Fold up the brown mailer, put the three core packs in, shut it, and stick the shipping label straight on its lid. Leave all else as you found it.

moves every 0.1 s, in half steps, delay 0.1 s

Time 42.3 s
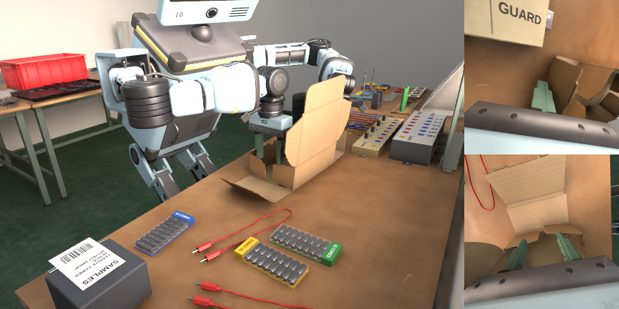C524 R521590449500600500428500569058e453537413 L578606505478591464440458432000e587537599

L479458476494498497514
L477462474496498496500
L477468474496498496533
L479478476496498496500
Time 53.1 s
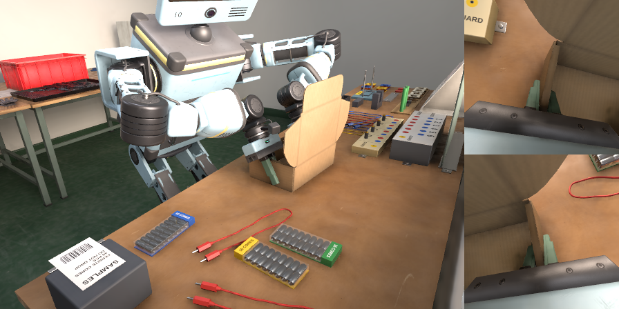C524 R526605445536587466430501428010e450546412 L563607487536587467433500426010e587528561

R497494500497502503500 L500494500499498499500
R492456506505500510500 L495460506507500507500
R484420515514500518500 L485422514518502516500
R476400521521500524500 L480400519522502523500e492432527
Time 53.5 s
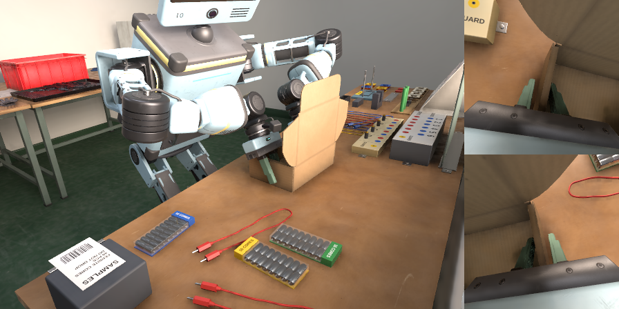C524 R526602445533589469431500428029e451543412 L563604487534589470433500426029e587526562

R470402516524500527507 L478402521523500529500e489440525
R452428484518498522500 L482424517514492529500
R434458451512496514507 L489452512504482528503
R421482429507496507500 L496476510497474524500
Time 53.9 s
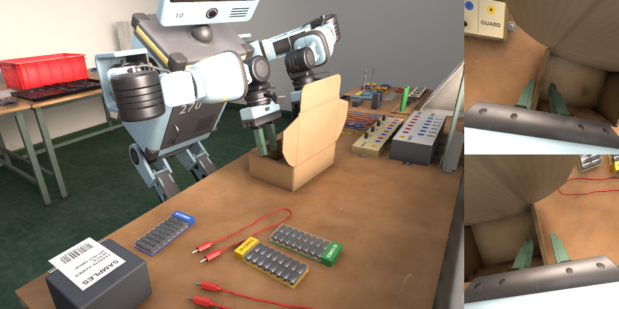C524 R519582447517597483432499427036e447532411 L559584491516597483434498425029e585514567

R422496422503496503509 L503488508491470522500
R428502416501496501500 L505494507490468520500
R440502411501496501510e406502494 L505496507490468520503
R476502404500496503500 L502496507490468520500
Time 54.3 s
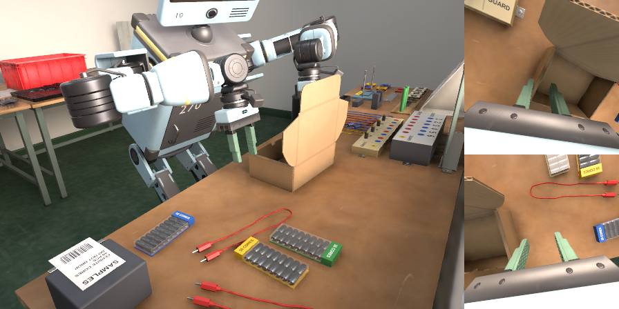C524 R502580431515598487434500425052e425534406 L559580493504598480453484413032e586516575

R517502400500496503508 L505494507490470520500
R552502407500496503500 L506494505490470520500
R571500416501496501508 L506494505490468520503e500508535
R579500421 L505494507490468520500e499508537
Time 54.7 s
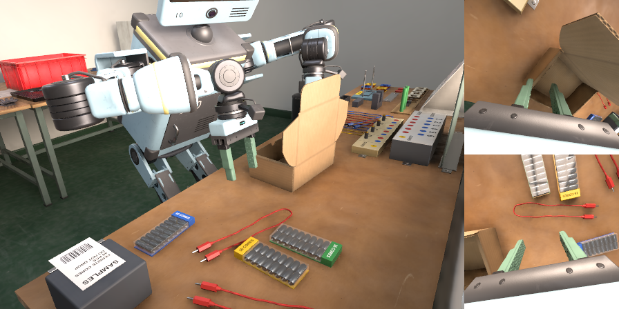C524 R503580410514598488437500423070e420534405 L560579494495596472478472407035e587519582

R581502422499496501508 L503492505490470520500e499510537
R582508423499496501500 L503492505490470520500
R581516425500496500504 L506492505490468520504
R570534434 L506494505490468520500
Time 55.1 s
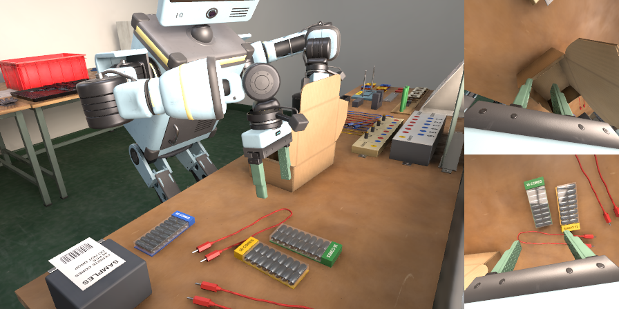C524 R520581393514599489439500421086e437534407 L560577495488592463505464407038e587521590

R554544449497498500500 L506494505490470520500
R531534471 L506492505490470520500
L506492505490468520503
L506490505491468519500
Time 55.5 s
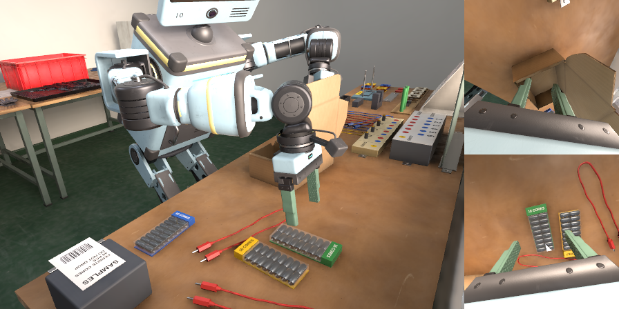C524 R531588381513599489440500420090e451538412 L562575496484587453532460414042e586525598

R501500501 L506492505491470519500
L507492504490470520500
L510492504490468520504e490506532
L511492502490468520500e490502529
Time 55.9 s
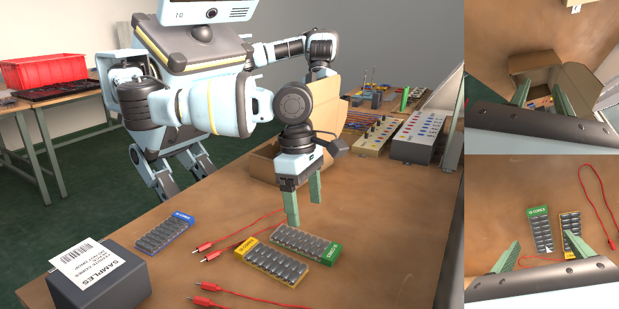C524 R532588381514598489440499420090e451538412 L563573497484581443557461428045e585528605

L511492499490470520500
L514492496490470520500
L518492495488468519503
L521492492488468519500
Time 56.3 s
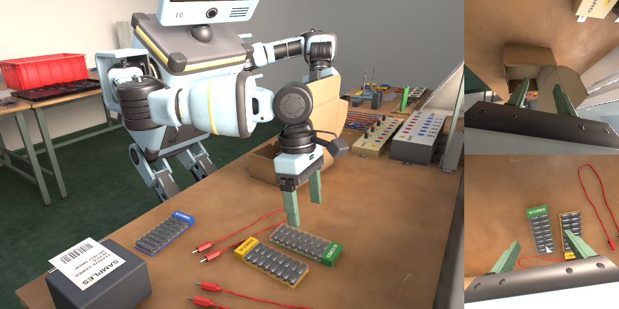C524 R532588381514598489440499420090e451538412 L566572497487574434578467447049e583529610

L521492492490470520500
L522492490490470520500
L522492490491468519503
L521492492491468519500
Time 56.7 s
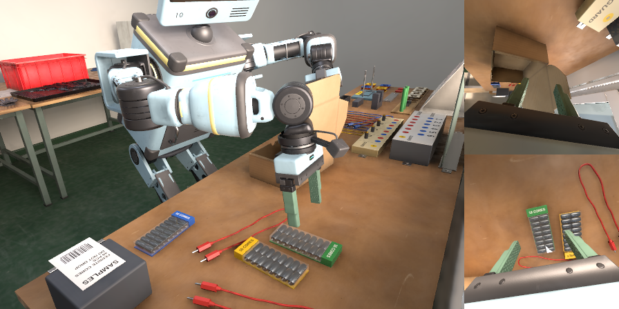C524 R532588381514598489440499420090e451538412 L570570496493567426592476469052e582531613

L522492493490468520500
L525492493490468520500
L524492492490470520503
L521494492491472519500
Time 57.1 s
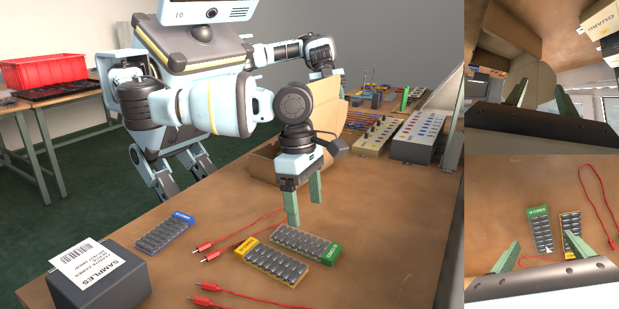C524 R532588381514598489440499420090e451538412 L575568494502561421599489494055e581532614

L518496495491474516500
L510496498495484509500
L503498500
hold
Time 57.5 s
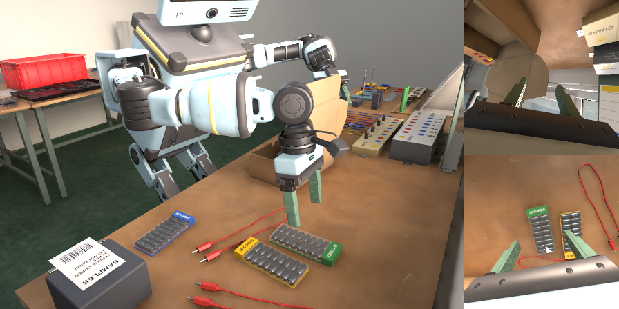C524 R532588381514598489440499420090e451538412 L579567493509557419599500511058e581533614

hold
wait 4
R503536500500500500482
R503572500500502500480
R503586500 L500502500
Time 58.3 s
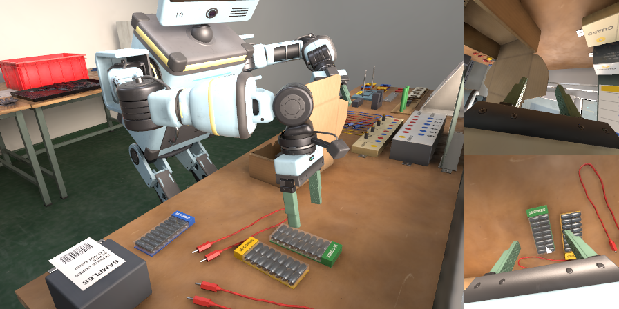C524 R532591381514598489440499420086e451539412 L579567493510557419599500512058e581533614

R503574500501500499495
R500548500
R500520500500500500500
hold
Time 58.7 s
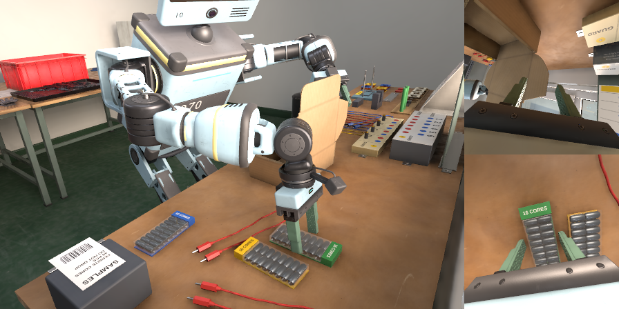C524 R532606381514598489439500420066e452546413 L579567493510557419599500512058e581533614

hold
R500500500500500500486
hold
hold
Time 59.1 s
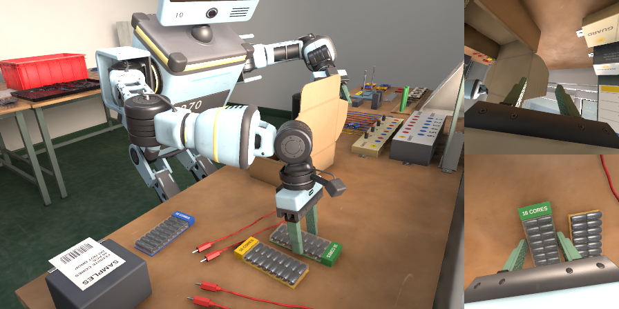C524 R532607381514598489439500420056e452547413 L579567493510557419599500512058e581533614

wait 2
R500496500
R500490500
R500464500
R500436500
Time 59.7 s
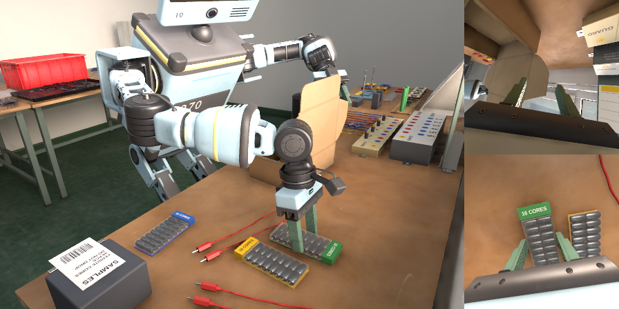C524 R532605381514599489439500420056e452546413 L579567493510557419599500512058e581533614

R500420500
R499424501
R500452500
R500482500
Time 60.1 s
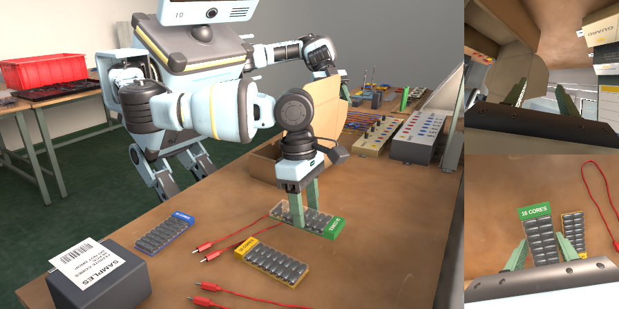C524 R532590381514598489440500420056e452539412 L579567493510557419599500512058e581533614

hold
hold
R477472525500514500500
R456448552499526499500e442468478
R441452568499534499500 Le499494499
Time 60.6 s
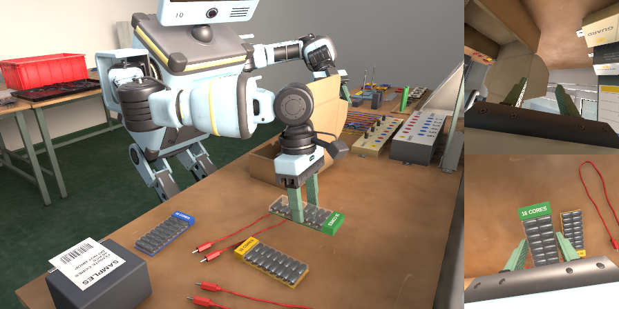C524 R532589382513599489439500421056e450537411 L579567493510557419599500512058e581533614

R435476576500538500500
R435490579500540500500
R433498580501540501500
R433500580501538501500
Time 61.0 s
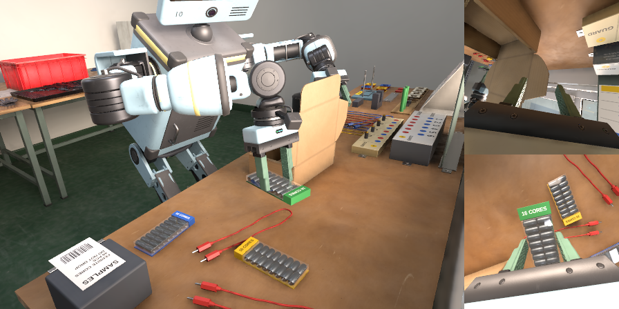C524 R518580399510598485418500442056e435533407 L579567493509557419599500511058e581532614

R433500580500538500500
R435500579500540500500
R438500578501540499500
R452500578501538499500
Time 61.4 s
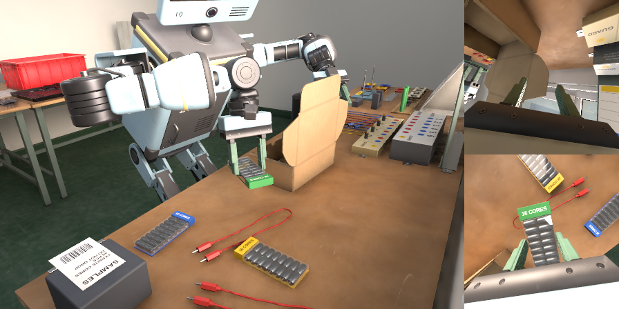C524 R503580416505598482405499468056e427533406 L579567493509557419599500511058e581533614

R469500577500538500500e514490502
R500500575500540500500e546486506
R526500569500540500500
R553500567500538500500
